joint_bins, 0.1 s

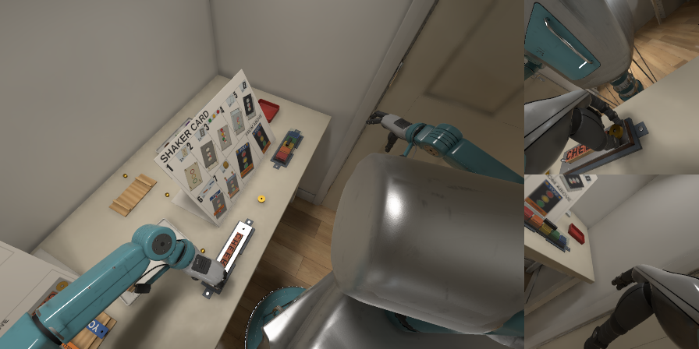R joints -48 56 55 130 40 -47 24, 398 -522 931, 29 -25 -92, 95 -7 32, 96, tips 15 -12 123, 21 106 124, 4 106 125. L joints 91 55 -103 120 113 -65 -82, 313 173 844, 0 0 -100, 73 68 0, 4, tips 4 -33 125, 25 -60 126, 7 -44 70. Torso joints 257. Base. Camera 167 146 1528, 43 -33 -84, -55 -83 4

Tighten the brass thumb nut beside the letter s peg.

128 128 128 128 128 128 128 255 128 128 128 128 128 128 128 128 128 128 128 128 128 128 128 128 0 125 132 129 130 124 129 128 128 128 128 128 128 128
